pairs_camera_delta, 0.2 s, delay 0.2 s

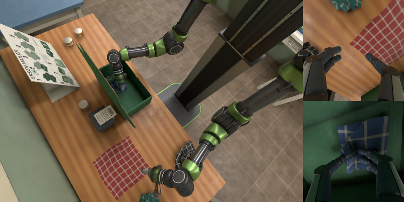R -218 -99 972, -18 40 90, -46 -84 28, 25, tips 0 -22 146, 12 20 147, -12 20 146. L 8 373 738, -19 37 91, -96 -28 -9, 59, tips 0 39 146, 12 -37 147, -12 -37 147. Base. Camera 934, 12 -32 -94

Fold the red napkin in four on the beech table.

R: position x=+3 y=+0 z=-7 grip=+8 thumb thumb_x=+0 thumb_y=-4 thumb_z=+0 index index_x=+0 index_y=+4 index_z=+0 middle middle_x=+0 middle_y=+5 middle_z=+0 | L: position x=+0 y=+0 z=+0 grip=+1 thumb thumb_x=+0 thumb_y=+0 thumb_z=+0 index index_x=+0 index_y=+0 index_z=+0 middle middle_x=+0 middle_y=+0 middle_z=+0 | base forward=+0 left=+0 turn_left=+0.0
